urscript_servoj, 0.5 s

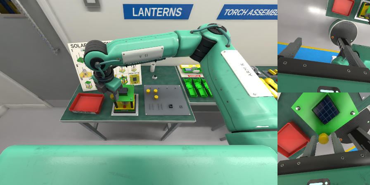R joints 100 1 -88 106 -80 89 -45, 390 127 152, 1 0 -100, -50 -87 -1, 38. L joints 20 144 7 89 146 -115 5, 307 467 565, 0 0 -100, 0 -100 0, 110. Torso joints 530. Base. Head 0 52. Camera 129 2 514, 62 0 -79, 0 -100 0
servoj([1.7519, 0.0180, -1.5360, 1.8535, -1.3971, 1.5552, -0.7799]) # right
rq_move(166) # right
servoj([0.3542, 2.5131, 0.1186, 1.5469, 2.5465, -2.0115, 0.0907]) # left
rq_move(0) # left
set_torso([0.530])
set_base([0.000, 0.000, 0.0000])
set_head([0.0012, 0.9056])

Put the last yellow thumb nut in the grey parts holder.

servoj([1.8350, 0.0214, -1.6032, 1.8545, -1.3325, 1.4674, 0.4128]) # right
servoj([0.3529, 2.5147, 0.1200, 1.5426, 2.5474, -2.0142, 0.0894]) # left
set_torso([0.529])
set_base([0.000, 0.000, 0.0005])
